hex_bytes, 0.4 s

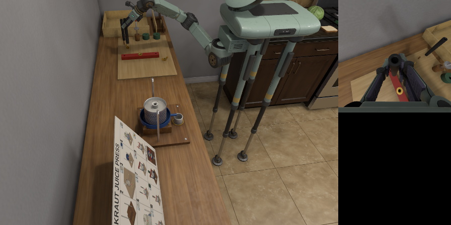R -284 647 1451, -68 71 20, 28 0 96, 20. Base. Camera 907, 1 71 70, 100 -1 0

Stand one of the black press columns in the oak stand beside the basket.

6F743F5479447FD696EB4800800800
